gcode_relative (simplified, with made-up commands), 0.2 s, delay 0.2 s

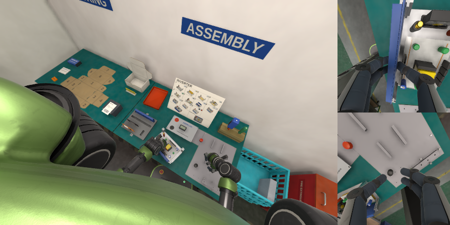R 282 -180 149, 1 0 -100, -73 -69 -1, 30, tips 0 -24 145, 12 23 146, -12 23 147. L 253 161 68, -15 8 -99, 89 -42 -17, 8, tips 0 13 144, 12 -12 146, -12 -12 146. Base. Camera 92 24 1016, 45 18 -87, 36 -93 0

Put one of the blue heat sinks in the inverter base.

T1 G91 G1 X0.0 Y0.0 Z0.0 A0.0 B0.0 C0.0 S30.6
T2 G91 G1 X-0.1 Y0.1 Z-4.7 A0.0 B0.0 C0.0 S0.0
